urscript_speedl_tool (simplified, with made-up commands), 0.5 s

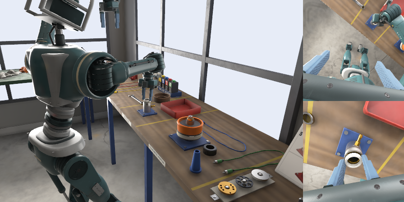R -26 470 1312, -6 99 -10, 87 0 -49, 39. L -231 38 1302, 0 100 0, 76 0 -65, 110. Base. Camera 568, 0 35 94, 100 0 0

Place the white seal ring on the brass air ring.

right: speedl(in_tool([0.006, 0.001, 0.006, -0.01, -0.09, 0.00]), a=5)
right: rq_move(173)
left: speedl(in_tool([0.000, 0.000, 0.000, 0.00, 0.00, 0.00]), a=5)
left: rq_move(0)
set_base([0.000, 0.000, 0.000])
